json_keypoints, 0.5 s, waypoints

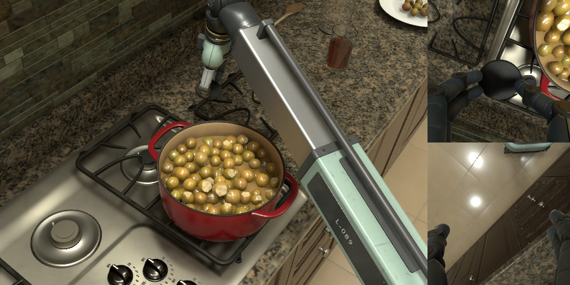R 573 -304 225, 0 0 -100, 0 100 0, 126, tips 0 -75 146, 12 74 147, -12 74 147. L 689 403 224, 17 5 -98, -89 44 -13, 41, tips 0 29 145, 12 -29 147, -12 -29 147. Camera -240 567 981, 69 -14 -71, -14 -99 5
{"right": {"points": [573.1, -303.5, 345.0, 573.1, -376.6, 225.0, 573.1, -230.5, 225.0], "thumb": [0.0, -74.9, 145.6], "index": [11.5, 73.6, 146.7], "middle": [-11.5, 73.6, 146.7]}, "left": {"points": [668.8, 396.2, 342.6, 661.8, 415.8, 220.6, 715.7, 389.2, 228.3], "thumb": [0.0, 28.8, 145.0], "index": [11.5, -29.1, 146.5], "middle": [-11.5, -28.7, 146.6]}}

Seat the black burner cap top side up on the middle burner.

{"right": {"points": [573.0, -303.5, 345.0, 573.1, -376.6, 225.0, 573.0, -230.5, 225.0]}, "left": {"points": [571.3, 580.8, 334.5, 566.0, 602.7, 214.4, 605.0, 579.0, 217.1], "thumb": [0.0, 8.2, 138.5], "index": [11.5, -13.0, 142.4], "middle": [-11.5, -12.3, 142.2]}}
